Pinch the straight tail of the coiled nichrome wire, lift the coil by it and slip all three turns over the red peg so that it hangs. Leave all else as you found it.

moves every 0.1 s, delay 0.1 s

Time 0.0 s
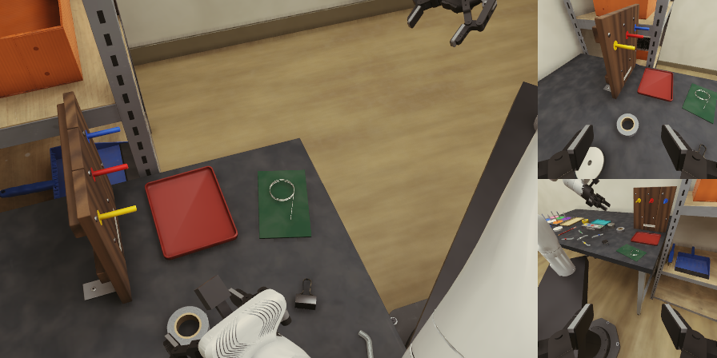C551 R573641450442556440431506572085e660537465 L478647317448559562577501563085e556540303

hold
L503501505499501500500
L507501513498502500500
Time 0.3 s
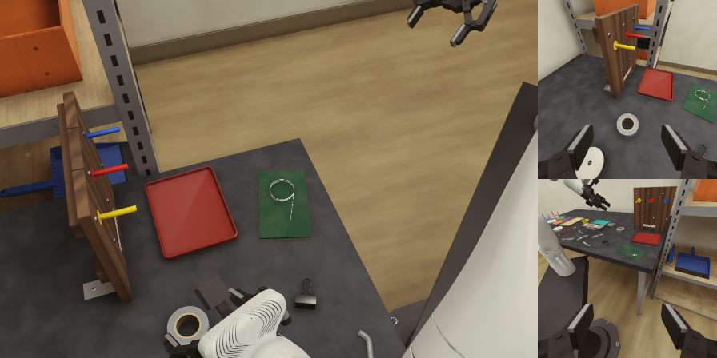C551 R573641450442556440431506572085e660537465 L478647317448559562577501563085e556540303

L513501528497505500500
L518501541494508501500
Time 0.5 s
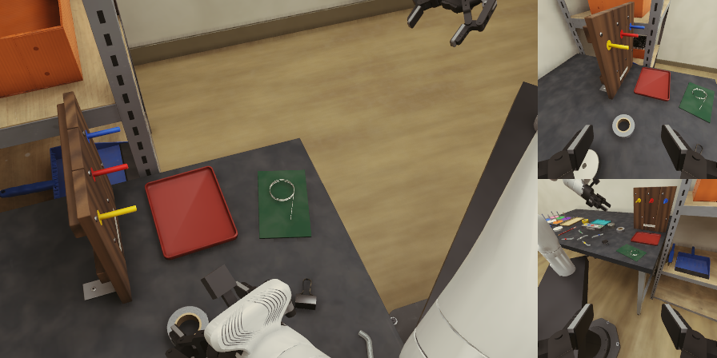C551 R573641450442556440431506572085e660537465 L480647321450560562579502561085e557540305

L519500552491511501500
L517497557490513500500
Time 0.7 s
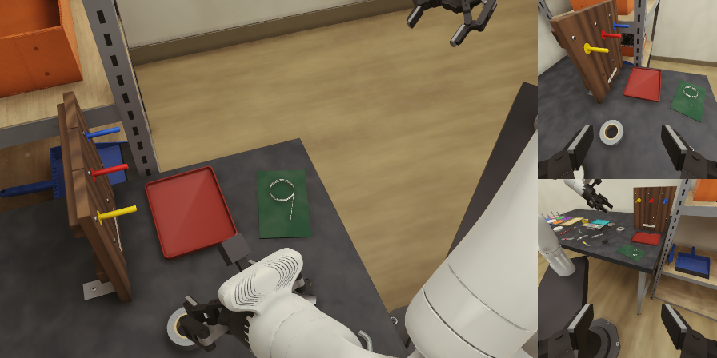C551 R573641450442556440431506572085e660537465 L484648332454562563583506555085e562539309

L515498559489514500500
L515501559489514501500
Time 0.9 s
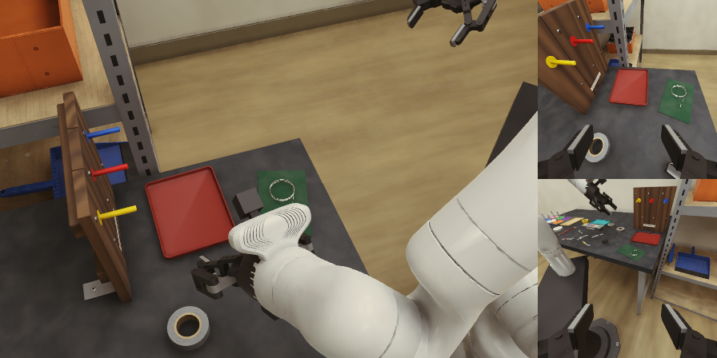C551 R573641450443556440431506572085e660537465 L488647345461567562589510545085e569537313

L518508556489514501500
L522515553489515501500
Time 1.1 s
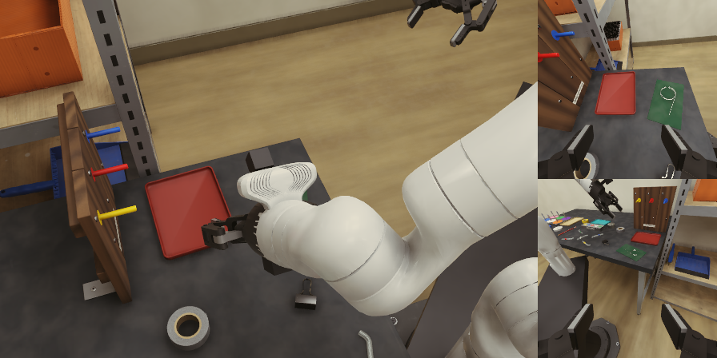C551 R573641450443556440431506572085e660537465 L491648358467572561593514534085e575537316

L526523547489516501500
L529532538488516501500
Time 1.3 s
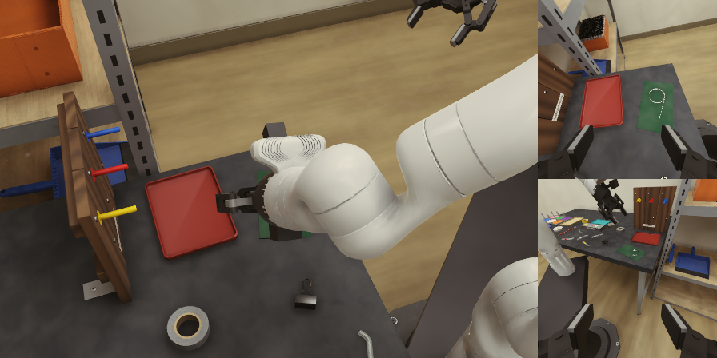C551 R573641450442556440431506572085e660537465 L496652369473577558596517522085e576537317

L528536526489515501500
L525534514490513501500
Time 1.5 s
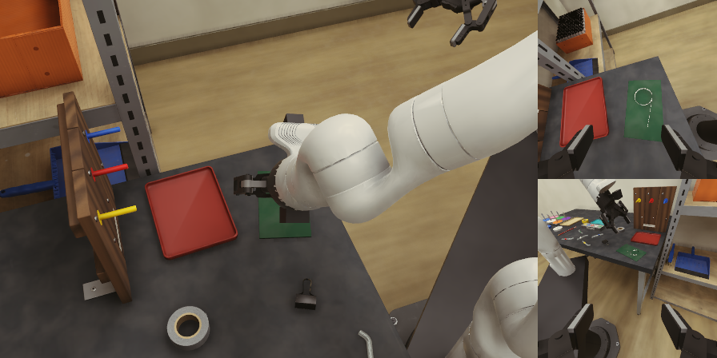C551 R573641450442556440431506572085e660537465 L503660377479582554598519508085e572537317

L517527505492510500500
L510517502495507500500
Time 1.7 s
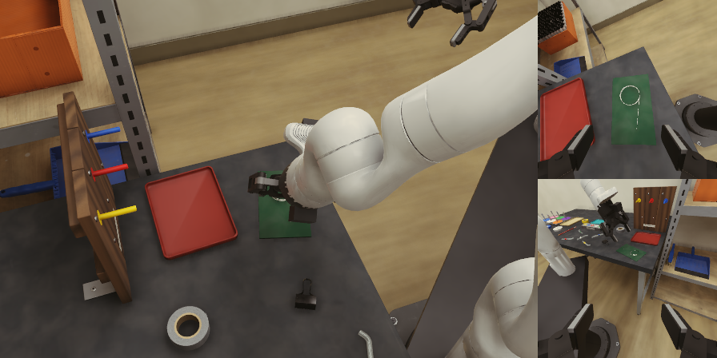C551 R573641450442556440431506572085e660537465 L508667379484585549598520497085e567537318

L505510500498504500500
hold
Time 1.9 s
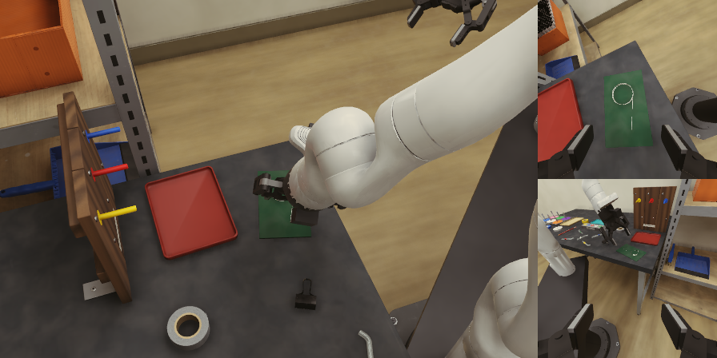C551 R573641450442556440431506572085e660537465 L509670379486587548598520492085e564538319

L499501499499500500500
L500500500
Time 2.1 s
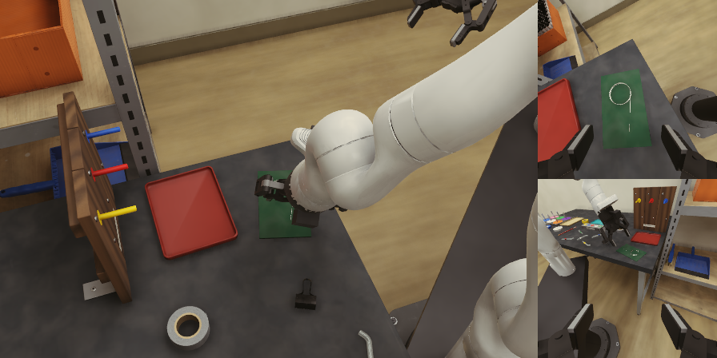C551 R573641450442556440431506572085e660537465 L510670379486587547598520492085e563538319

hold
hold
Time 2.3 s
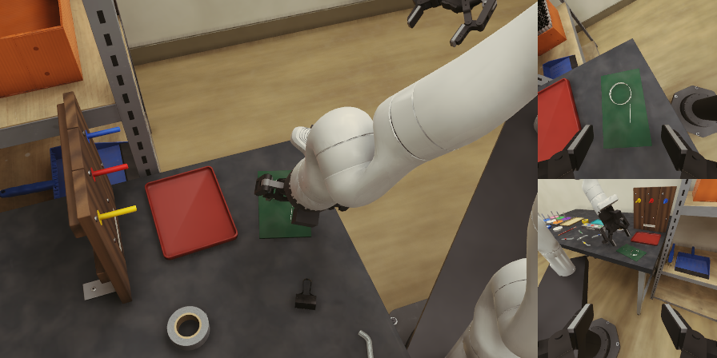C551 R573641450442556440431506572085e660537465 L510670379486587547598520492085e563538319

hold
L499502501497500499460
L499503502494500497460
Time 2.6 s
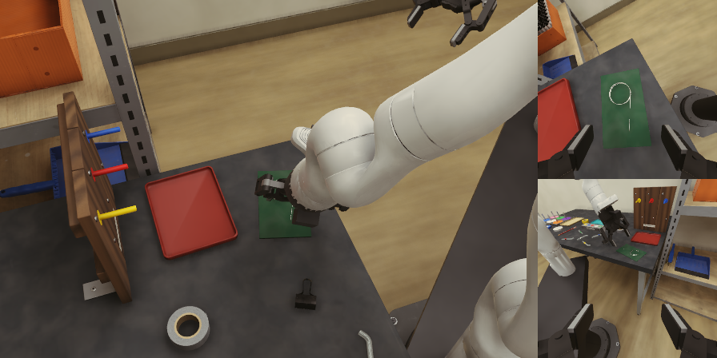C551 R573641450442556440431506572085e660537465 L510670379486587547598520491085e563538319

L499504503493500497460
L499504503493500497500
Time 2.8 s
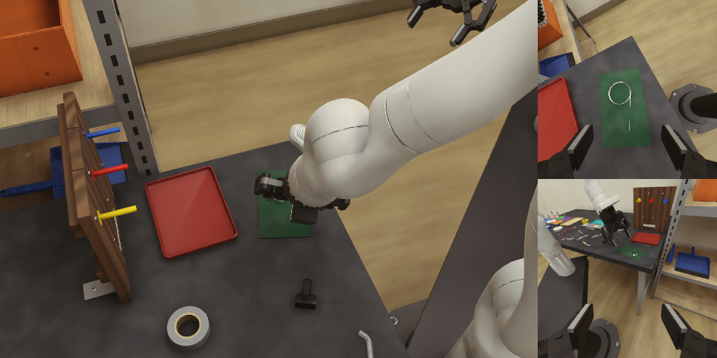C551 R573641451442556440431506572085e660537465 L510671380488589543598518491085e562538320

L500505503492500497500e494502515
L499506502491500496460e494502519
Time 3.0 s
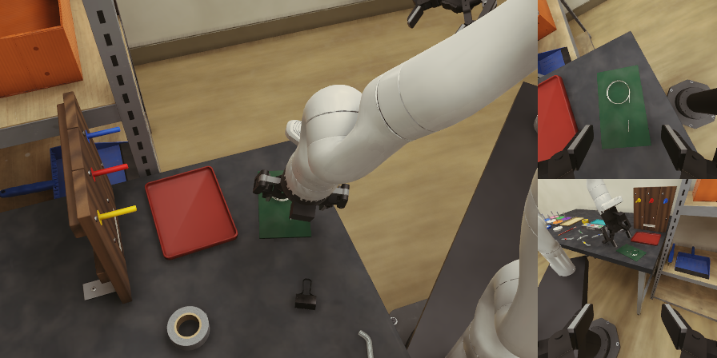C551 R573641450442556440431506572085e660537465 L509672380490592538598515490082e561538322

L499506503490500496460e492503520
L499505503490500496460e492504520
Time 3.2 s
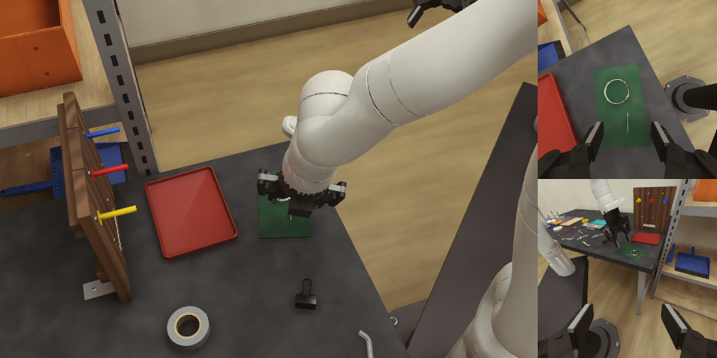C551 R573641450442556440431506572085e660537465 L509673381492594532599512489056e559539326

L500507504489501496500e490505524
L499510504486501495500
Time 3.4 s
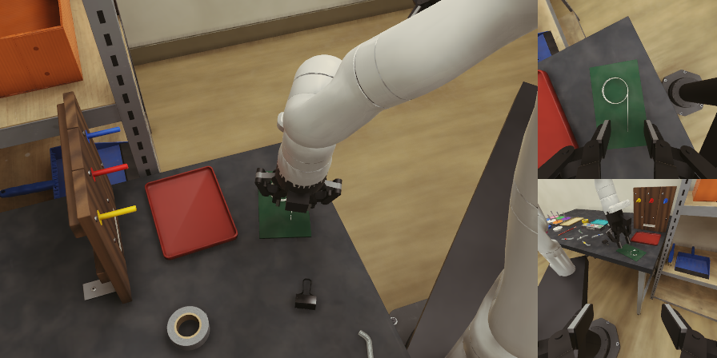C551 R573641450442556440431506572085e660537465 L509674381495597525599508488043e557540331

L499512503488500495500
L499512502493500498500
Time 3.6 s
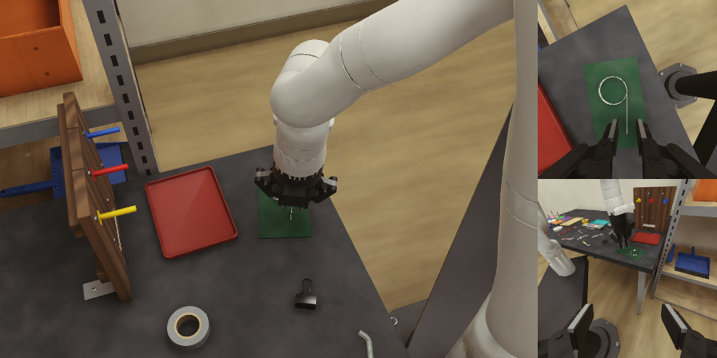C551 R573641450442556440431506572085e660537465 L509676382499599516599503487018e554541337

L500511501
L501507501
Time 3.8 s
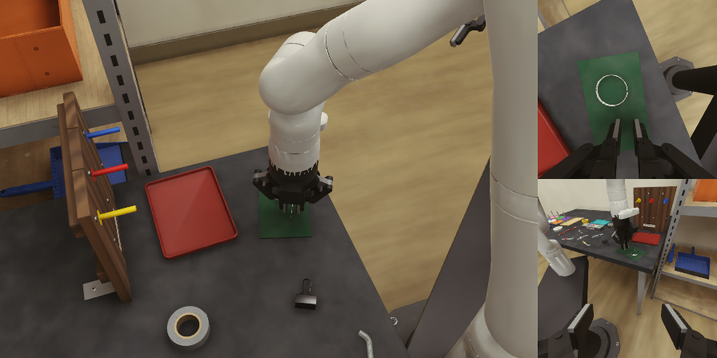C551 R573641450442556440431506572085e660537465 L508679382501600510599500487016e552543341

L500504500500500500484
hold
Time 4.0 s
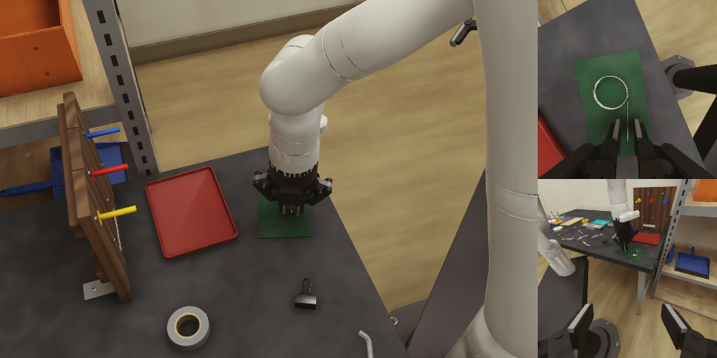C551 R573641450442556440431506572085e660537465 L508681383501600509599500487016e551544342

hold
hold
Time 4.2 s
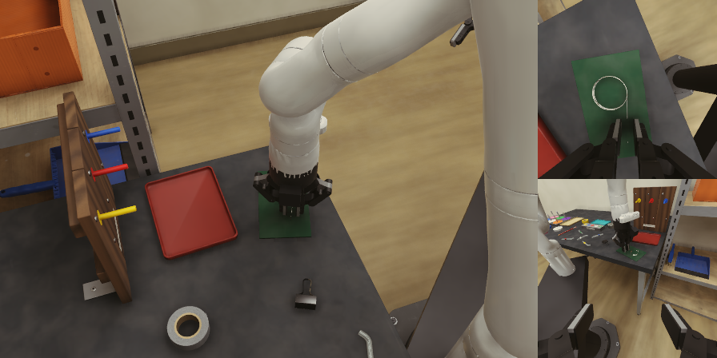C551 R573641451442556440431506572085e660537465 L508681383501600509599500487016e550544343

hold
hold
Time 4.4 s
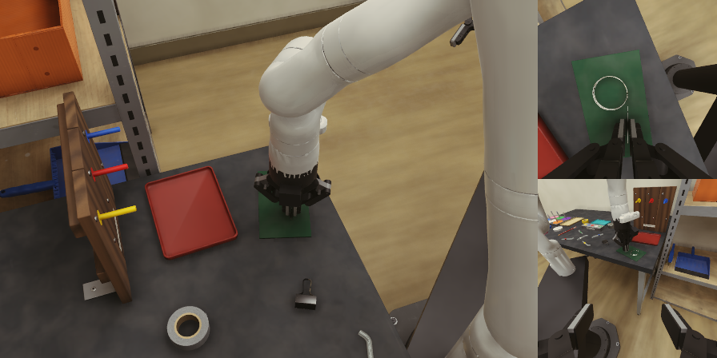C551 R573641451442556440431506572085e660537465 L508681383501600509599500487000e550544343

hold
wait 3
L500495500
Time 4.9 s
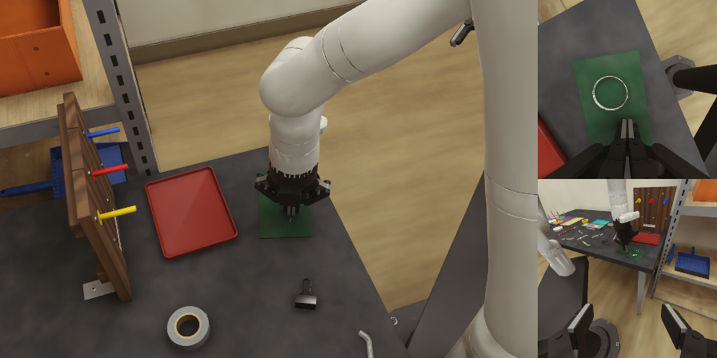C551 R573641450442556440431506572085e660537465 L508681383501600509599500487000e550544343

L500489499500499500500
L497479499499497504500
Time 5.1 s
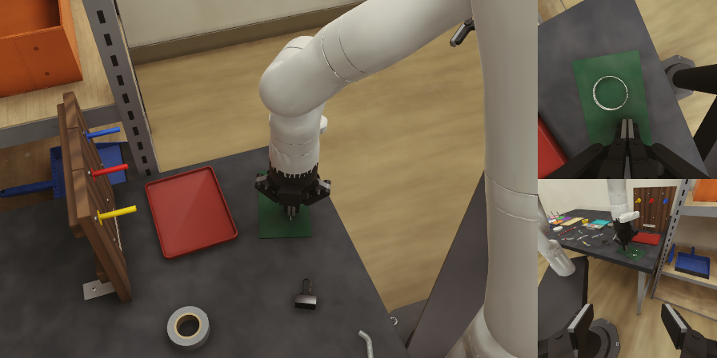C551 R573641450442556440431506572085e660537465 L508680383501600509599500487000e551544342

L494473498498495508500
L491473498497493511500
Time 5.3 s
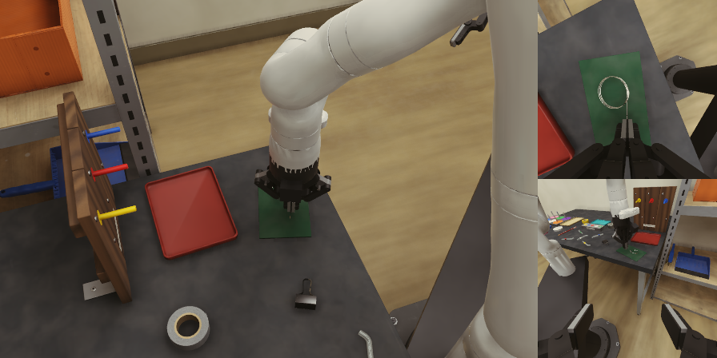C551 R573641450442556440431506572085e660537465 L508676382498600509599503489000e554542340

L490478496496492512500e527494495
L490479497496492513500e526496497
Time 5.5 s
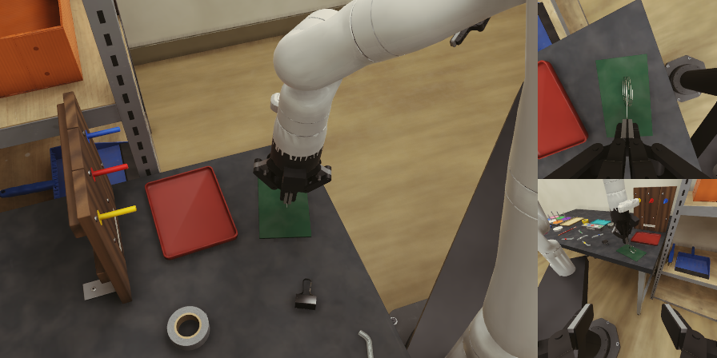C551 R573641450443556440431506572085e660537465 L506670382490599507599510494000e560540338

L488479496497492513500e523497497
L486479496497492513500e519498498
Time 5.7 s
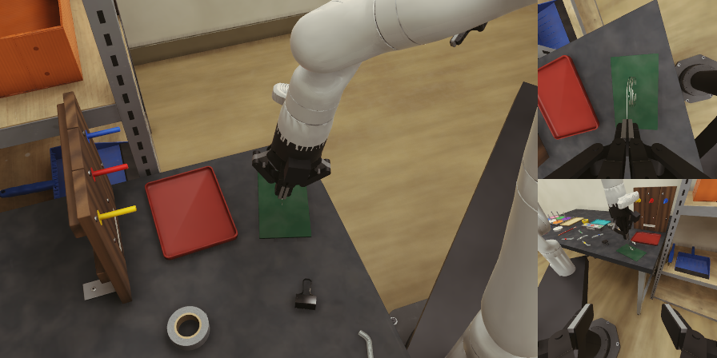C551 R573641450443556440431506572085e660537465 L504665381480598503598520500000e566539337

L484480495496492513500e516499500
L483480495496491514500e514500503
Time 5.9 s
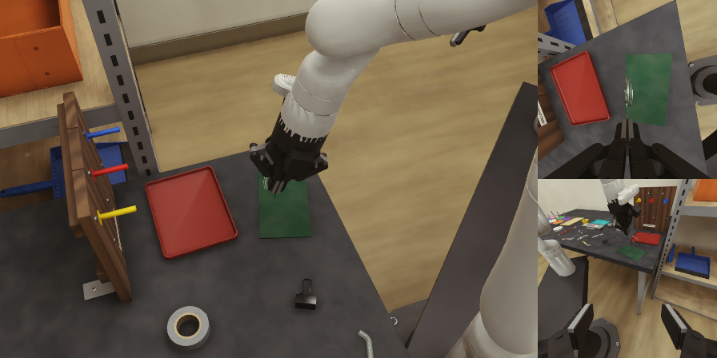C551 R573641450443556440431506572085e660537465 L501661380471596500596529505000e570539336

L481480494495491515500e514501508
L479479493495491516500e514502512
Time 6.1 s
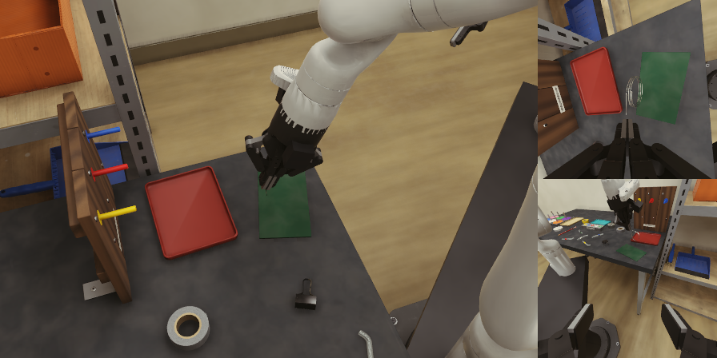C551 R573641450443556440431506572085e660537465 L497656379462592496592538511000e573538336

L475478492495490516500e513503516
L467474490496491515500e508504518
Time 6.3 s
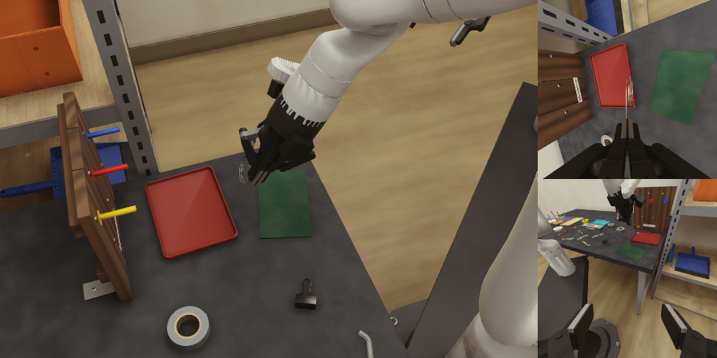C551 R573641450443556440431506572085e660537465 L493651377452587490586549516000e576539338

L459471487496492513500
L454473484497495508500
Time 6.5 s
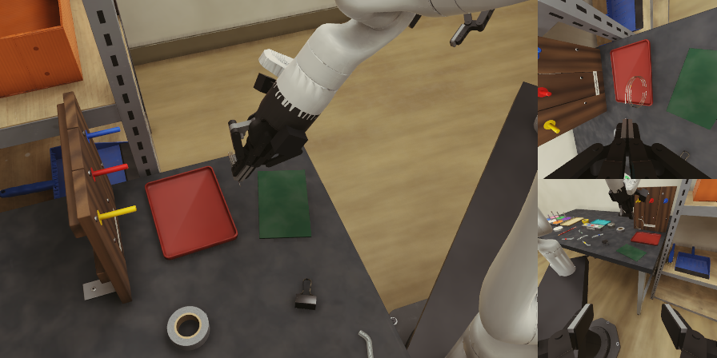C551 R573641451443556440431506572085e660537465 L486646375444581484579558520000e578539341

L453476485
L458482486
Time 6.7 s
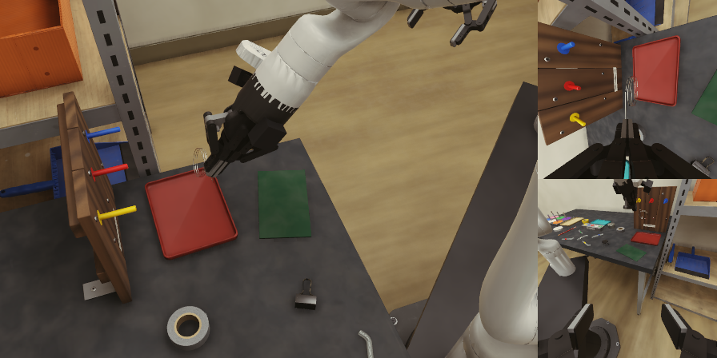C551 R573641451442556440431506572085e660537465 L476640372440577480574563522000e577540344

L467488490
L478494493
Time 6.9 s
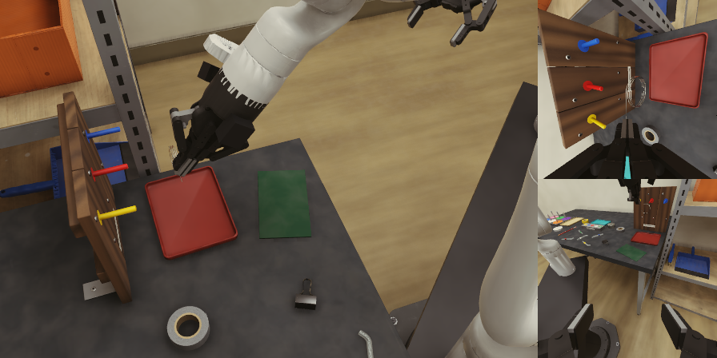C551 R573641451442556440431506572085e660537465 L466635369440577479574564522000e574541346

L487497496
L495499499
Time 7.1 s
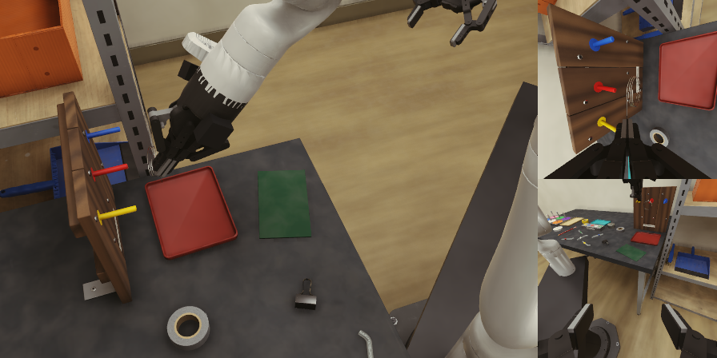C551 R573641450442556440431506572085e660537465 L461634367440577479574564522000e571541347

L498499499
hold
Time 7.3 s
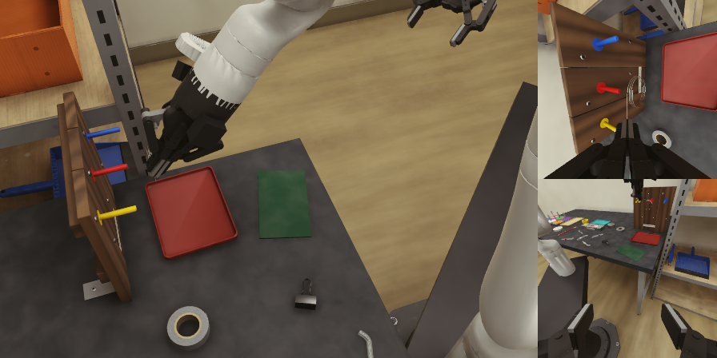C551 R573641450442556440431506572085e660537465 L459634367440577479574564522000e571541347

hold
hold
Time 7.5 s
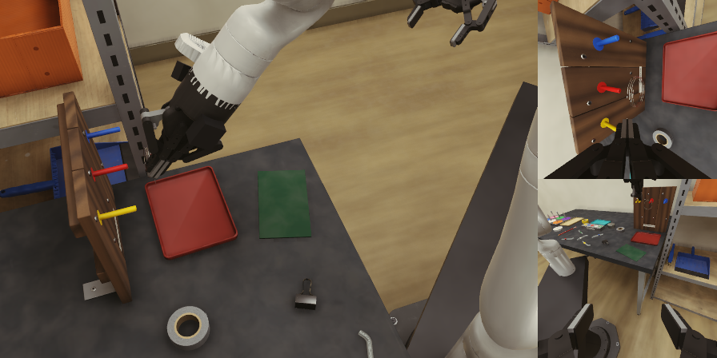C551 R573641450442556440431506572085e660537465 L459634367439577480574564522000e571541347

hold
hold
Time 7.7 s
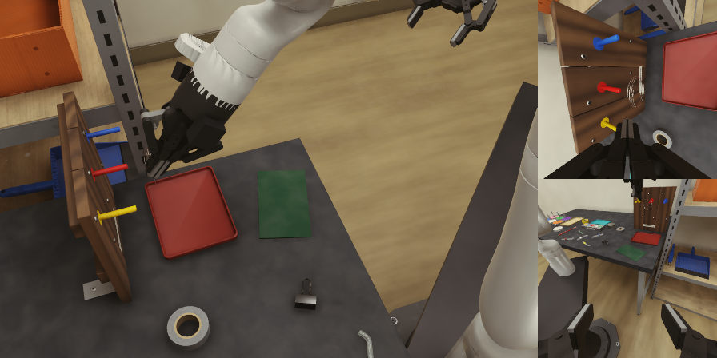C551 R573641450442556440431506572085e660537465 L459634367439577480574564522000e571541347

hold
hold
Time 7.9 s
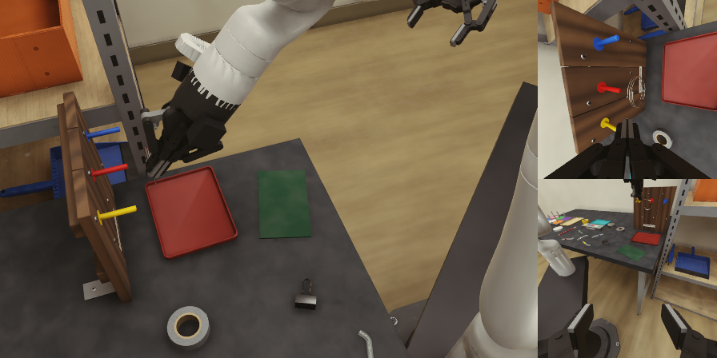C551 R573641450442556440431506572085e660537465 L459634367439577480574564522000e571541347

hold
hold
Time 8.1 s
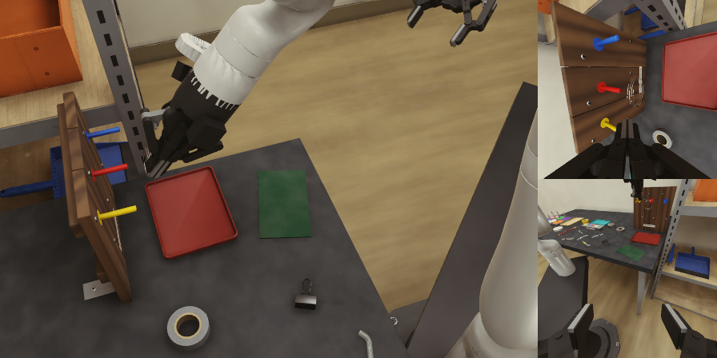C551 R573641450442556440431506572085e660537465 L459634367439577480574564522000e571541347

hold
L495500498
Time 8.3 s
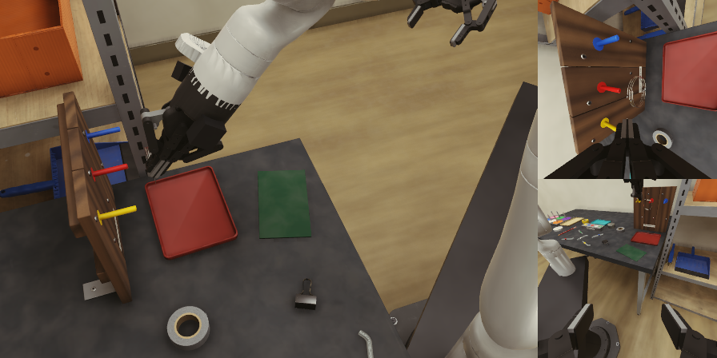C551 R573641450442556440431506572085e660537465 L459634367439577480574564522000e571541347

L489499496
L484499494
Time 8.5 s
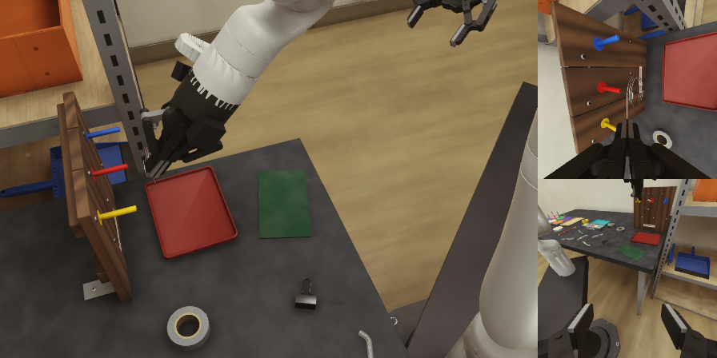C551 R573641450442556440431506572085e660537465 L459633367439577480574564522000e570541348

L481500494
L480500494
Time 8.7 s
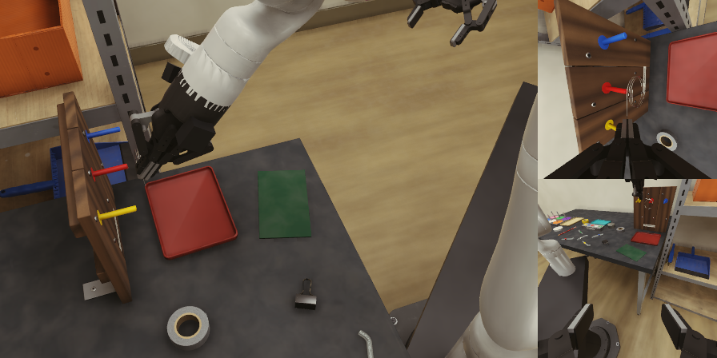C551 R573641450442556440431506572085e660537465 L455633365439577479574564522000e568542349

L483500495
L486501495
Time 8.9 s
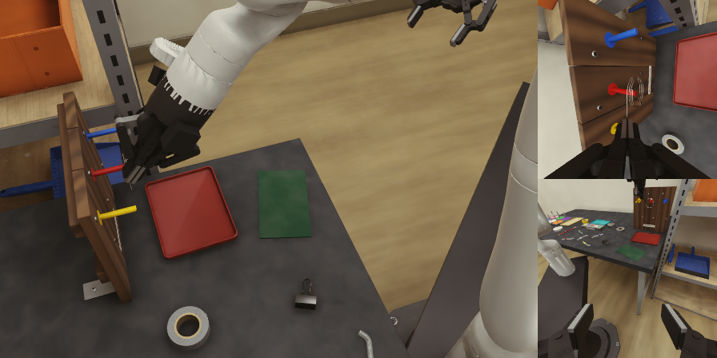C551 R573641451442556440431506572085e660537465 L451633364440577479574564522000e566543350

L489504496
L493505498
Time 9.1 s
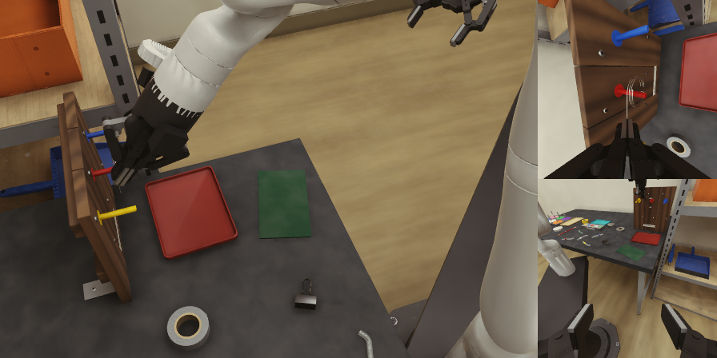C551 R573641450442556440431506572085e660537465 L447634363439577479574564522000e563543351

L496505499
L499505500
